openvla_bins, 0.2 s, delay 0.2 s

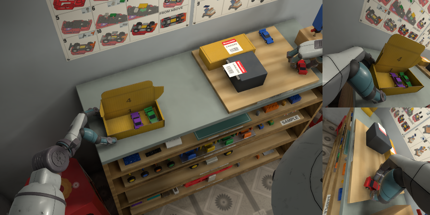R 553 -170 1346, 3 32 95, -99 -13 7, 36, tips 21 30 153, 29 86 155, 6 86 155. L -188 69 1201, 76 6 64, 35 80 -49, 88, tips 22 -4 153, 30 -112 154, 6 -113 154. Base. Camera 1863, 0 -56 -83

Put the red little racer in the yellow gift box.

128 128 128 128 128 128 23 128 125 127 128 131 127 128 131 127 128 128 128 128 128 128 158 128 129 128 128 127 128 128 127 128 128 128 128
